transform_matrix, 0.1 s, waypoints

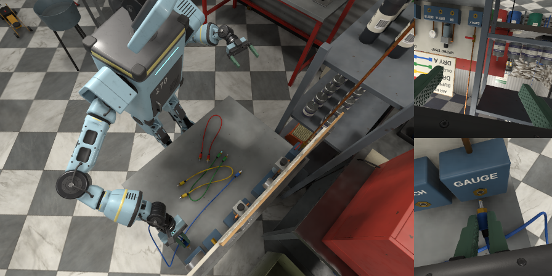R 497 -559 64, 64 -19 -75, -29 -96 0, 14. L 350 353 234, 86 -48 -15, 50 87 8, 110. Base. Camera 607 -501 1096, -23 37 -90, 87 48 -3
right matrix: 0.717 -0.286 0.635 0.497 -0.212 -0.958 -0.191 -0.559 0.663 0.002 -0.748 0.064; gripper: 0.014
left matrix: -0.090 0.495 0.864 0.350 0.137 0.865 -0.482 0.353 -0.986 0.075 -0.146 0.234; gripper: 0.110
base: 0.000 0.000 0.000

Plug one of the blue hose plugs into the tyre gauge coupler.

right matrix: 0.716 -0.287 0.636 0.507 -0.213 -0.958 -0.193 -0.565 0.664 0.003 -0.747 0.064; gripper: 0.000
left matrix: -0.090 0.496 0.864 0.349 0.137 0.865 -0.482 0.353 -0.986 0.075 -0.146 0.234
base: -0.001 0.000 0.000
